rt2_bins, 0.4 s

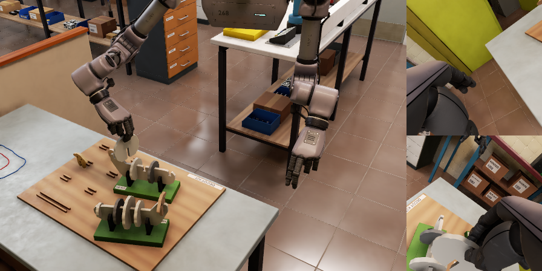R 412 -325 251, 3 6 -100, 36 93 7, 2, tips 14 40 124, 21 58 125, 5 57 125, -12 42 56, -28 40 51. L 445 240 231, 5 -1 -100, -96 26 -5, 96, tips 15 12 123, 26 -105 124, 5 -106 125, -11 -40 66, -27 -38 60. Base. Camera 1378 227 983, -79 -23 -56, -26 96 -3

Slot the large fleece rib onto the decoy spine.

0 117 154 124 127 128 185 255 128 128 128 128 128 128 128 128 128 128 128 128 128 128 128 128 128 128 128 128 128 0 128 128 128 128 128 128 128 128 128 128 128 128 128 128 128 128 128 128
